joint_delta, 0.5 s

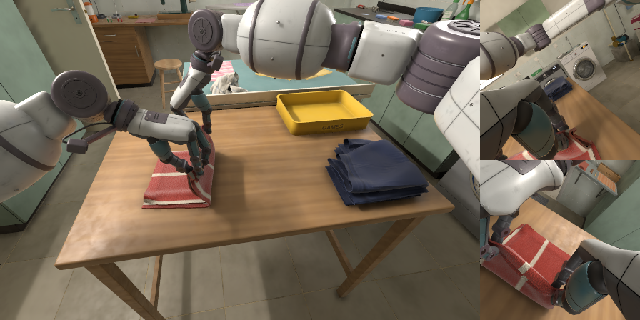R joints 130 27 -92 83 104 -72 -30, 799 4 109, -3 -27 -96, 9 96 -27, 3, tips 23 43 154, 31 66 155, 5 66 153. L joints 99 48 -59 111 113 -61 -44, 636 21 113, -3 -34 -94, 9 94 -34, 2, tips 20 -38 152, 30 -61 154, 6 -60 155. Torso joints 288. Base. Head -10 42. Camera 258 -14 464, 73 -13 -67, -17 -99 0

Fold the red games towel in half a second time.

R517415462441479463530497t504541482i497473487m501492496 L429545546477602512376498t505464486i498524489m501511493 B500500500 E500500
